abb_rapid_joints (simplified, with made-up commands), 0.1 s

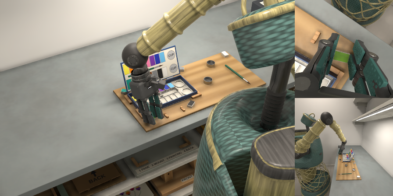R joints 138 -8 53 109 -25 -61 37, 458 188 800, -28 -19 -94, -54 84 -1, 29. Torso joints 417. Camera -638 466 1827, 75 -18 -64, -23 -97 -1
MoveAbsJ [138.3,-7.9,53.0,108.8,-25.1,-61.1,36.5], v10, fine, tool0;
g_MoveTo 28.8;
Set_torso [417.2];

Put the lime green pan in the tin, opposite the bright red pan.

MoveAbsJ [138.4,-7.8,53.1,108.8,-25.0,-61.3,36.5], v10, fine, tool0;
g_MoveTo 20.0;
